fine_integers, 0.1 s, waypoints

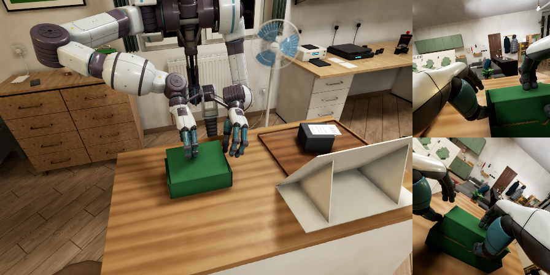R 614 -66 114, 25 2 -97, 96 7 25, 48, tips 22 25 153, 30 92 154, 5 96 155. L 633 77 106, 48 -34 -81, -87 -27 -41, 50, tips 21 -23 153, 30 -93 155, 6 -93 155. Base. Camera 1292 -69 640, -81 7 -57, 13 99 -5
61378,-6645,11430,20101,21648,2787,4829,2152,2495,15258,2978,9169,15414,549,9559,15452,63338,7663,10567,-22695,18706,-9632,4975,2109,-2298,15339,2993,-9295,15489,604,-9331,15456,0,0,0

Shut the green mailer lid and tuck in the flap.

61126,-6571,11450,20408,21987,2183,4345,2171,2682,15296,2983,9066,15415,583,9127,15412,63334,7608,9835,-22584,18722,-9569,6487,1298,-834,15333,2994,-9206,15494,608,-9256,15475,-86,-61,-6
